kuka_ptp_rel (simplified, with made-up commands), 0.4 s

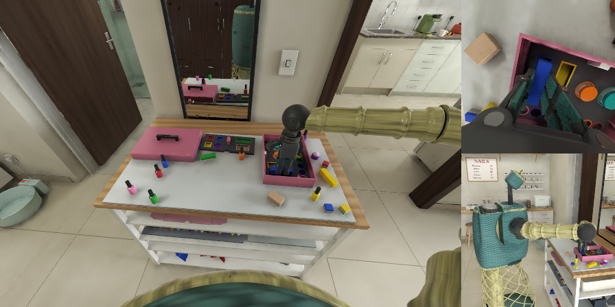R joints 111 61 65 123 95 79 -18, 612 -280 70, -1 0 -100, 97 -23 0, 23. Torso joints 582. Base. Head -7 43. Camera 133 -11 616, 73 -9 -68, -12 -99 0

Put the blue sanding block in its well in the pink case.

PTP_REL {A1 -1.67, A2 -0.09, A3 0.85, A4 -0.19, A5 -0.96, A6 -0.19, A7 0.22}
GRIP(15.5)
SET_torso({t1 1.2})
